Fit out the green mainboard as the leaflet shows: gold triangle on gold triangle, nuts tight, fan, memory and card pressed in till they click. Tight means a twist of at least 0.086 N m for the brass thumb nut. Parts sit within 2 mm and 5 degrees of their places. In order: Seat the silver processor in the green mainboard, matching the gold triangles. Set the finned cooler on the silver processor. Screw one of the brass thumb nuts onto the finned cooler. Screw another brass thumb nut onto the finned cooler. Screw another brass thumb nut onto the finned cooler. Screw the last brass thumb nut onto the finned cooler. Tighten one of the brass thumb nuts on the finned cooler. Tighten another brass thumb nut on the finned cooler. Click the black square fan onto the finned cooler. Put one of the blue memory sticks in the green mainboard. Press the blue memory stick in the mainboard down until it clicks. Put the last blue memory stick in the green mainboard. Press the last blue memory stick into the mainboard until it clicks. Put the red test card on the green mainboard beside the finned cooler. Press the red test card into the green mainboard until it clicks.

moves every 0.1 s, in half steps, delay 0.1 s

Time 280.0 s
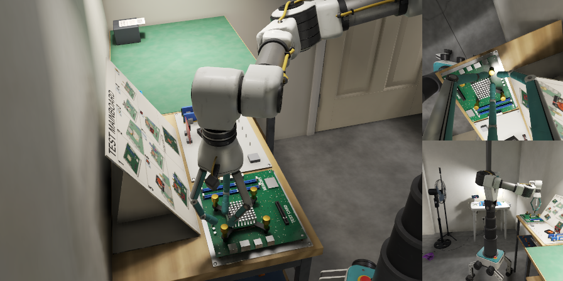C537 R502653386500600500421500561024t500482699i516509699m484509699e547587465

R493496533500394500500e495474530
R495496530502386500500e496472526
R495498530502384500500
R495498530502382498500
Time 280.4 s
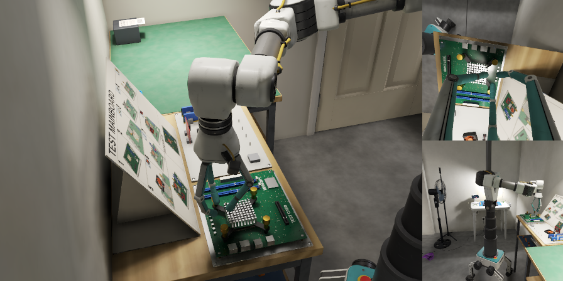C537 R500653392500600500400500507024t500482699i516509699m484509699e547583471

R495500530500382498500
R493500529500384498500
R493502533500388500500
R493506535500398500500e501486528
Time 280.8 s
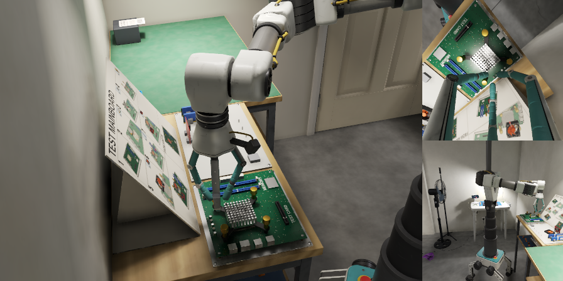C537 R499653398500600500423500436024t500482699i516509699m484509699e547580477

R492516537500428500500
R493524533
R496526522500486500500
R499522510
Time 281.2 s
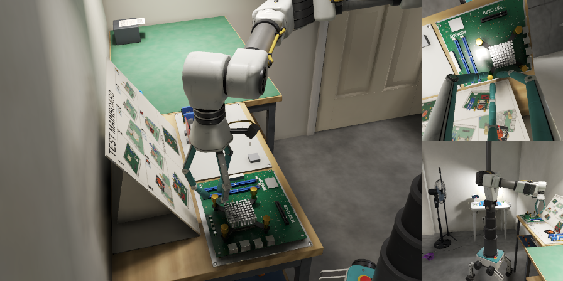C537 R498656403500600500446500416024t500482699i516509699m484509699e547579480

R502514502
R502508498t500502500i498499500m501499500
Rt500504500i497498500m503498500
Rt500504500i497498500
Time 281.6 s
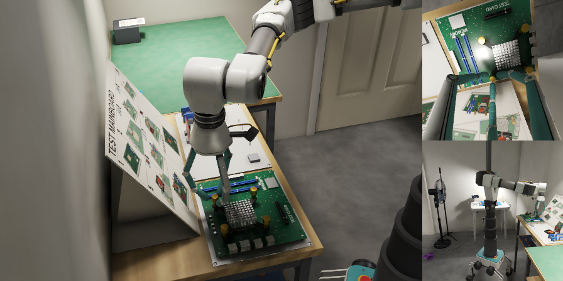C537 R497659404500600500447500415022t500483699i515509699m485509699e548581481

Rt500504500i497498500m503498500
Rt500504500i497498500m503498500
Ri497498500m503498500
Rt500503499i496498499m504498499
Rt500512495i485491493m515491493
Rt500521491i474485487m526485487
Rt500523490i471483485m529483485
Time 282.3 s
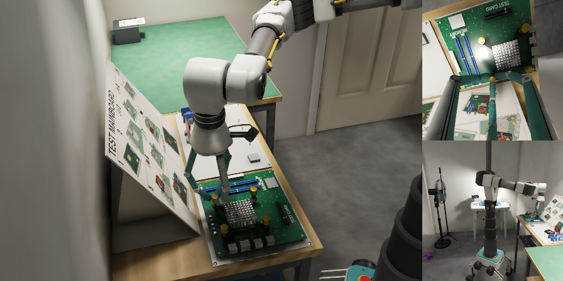C537 R497659404500600500447500415010t500489699i510506699m489506699e548581481

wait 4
R500496496
hold
hold
R500496496500536500500
R500496496500570500500
R500496496500598500500
